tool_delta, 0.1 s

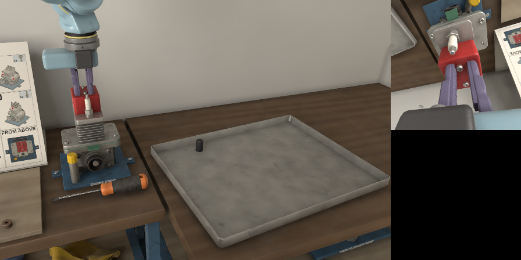R -224 301 726, 0 100 0, -96 0 -30, 15. Base. Camera 507, 1 48 88, 100 -3 0

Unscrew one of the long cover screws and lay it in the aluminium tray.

R500501500500500499485 B500500500
